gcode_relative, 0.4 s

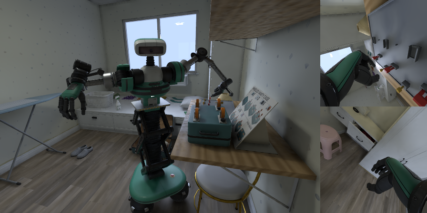R 423 -490 1116, 1 1 -100, 82 -57 0, 42, tips 15 18 125, 21 75 125, 4 76 125, -12 76 122, -28 78 109. L 39 612 970, -67 -43 -60, 41 -89 19, 15, tips 15 -26 124, 15 -68 126, 6 -43 74, -10 -41 66, -22 -39 59. Base. Camera 1138 -412 1336, -88 38 -30, 41 91 -4

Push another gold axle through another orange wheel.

T1 G91 G1 X0.0 Y0.0 Z0.0 A0.0 B0.0 C0.0 S42.1
T2 G91 G1 X-54.2 Y-4.4 Z-11.2 A7.6 B5.9 C10.0 S15.5
